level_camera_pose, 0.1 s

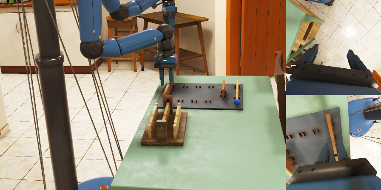R 70 623 1865, 0 100 0, -98 0 20, 28. L 117 498 2441, 0 100 0, -25 0 97, 94. Base. Camera 705, -2 34 94, 100 6 0
R517656716500600500402500520028 L529624860500600500475500597094 B500500500

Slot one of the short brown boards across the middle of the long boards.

R517659717
